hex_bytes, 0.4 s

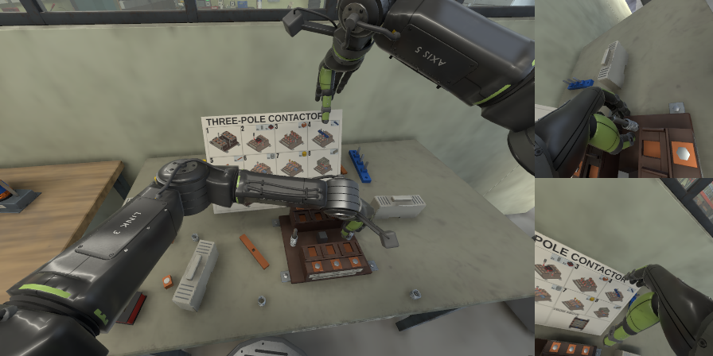R 133 210 464, 0 100 0, 9 0 100, 96, tips 15 -12 123, 21 106 124, 4 106 125, -13 107 122, -28 104 102. L 230 486 293, -1 100 0, -82 -1 -58, 30, tips 15 -25 124, 24 -69 125, 6 -70 125, -10 -39 64, -22 -40 58. Base. Camera 536, 0 70 72, 100 0 0

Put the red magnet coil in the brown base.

8008008008008008000008008008008008008008008008008008008008008008008007FF6B9800800800AF08008008008008008008008008008007F281B80B80E811800800800
